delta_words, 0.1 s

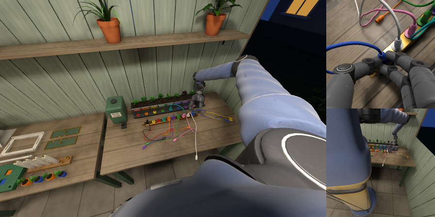R 308 836 692, -18 80 -57, -83 19 53, 0, tips 0 -9 174, 15 18 180, -15 2 174. Base. Camera 1737, 0 75 66, 100 0 0

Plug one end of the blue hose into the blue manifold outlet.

R down 10 near 1 tipaway 0t500518491i500475490m500492496 B500500500
